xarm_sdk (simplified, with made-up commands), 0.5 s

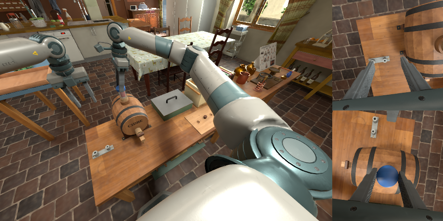R 702 -120 367, 2 26 -96, 100 -4 1, 50. L 699 60 344, 1 0 -100, -3 -100 0, 62. Base. Camera 120 -45 731, 57 -38 -73, -55 -83 0
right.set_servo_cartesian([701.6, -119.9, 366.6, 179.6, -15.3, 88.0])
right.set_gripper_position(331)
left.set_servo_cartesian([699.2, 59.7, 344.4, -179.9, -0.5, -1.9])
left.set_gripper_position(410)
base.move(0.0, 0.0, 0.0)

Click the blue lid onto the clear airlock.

right.set_servo_cartesian([701.9, -119.3, 365.1, 180.1, -14.9, 88.0])
right.set_gripper_position(265)
left.set_servo_cartesian([701.8, 59.4, 342.8, -179.8, -0.4, -1.9])
